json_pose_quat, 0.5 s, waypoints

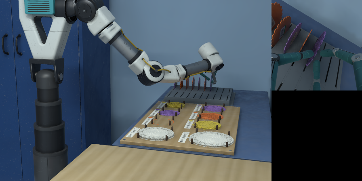R 605 -684 883, 79 0 -61, 0 -100 0, 16, tips 0 -14 200, 13 7 200, -12 7 200. Base. Camera -1578 -878 1300, 94 27 -22, 28 -96 0
{"arm": {"position": [0.605, -0.684, 0.883], "rotation": [0.000, -0.896, 0.002, -0.443], "gripper": 0.016, "thumb": [0.000, -0.014, 0.200], "index": [0.013, 0.007, 0.200], "middle": [-0.012, 0.007, 0.200]}, "base": [0.000, 0.000, 0.000]}

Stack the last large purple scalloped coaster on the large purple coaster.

{"arm": {"position": [0.619, -0.684, 0.872], "gripper": 0.000, "thumb": [0.000, -0.009, 0.199], "index": [0.003, 0.002, 0.200], "middle": [-0.006, 0.003, 0.200]}}
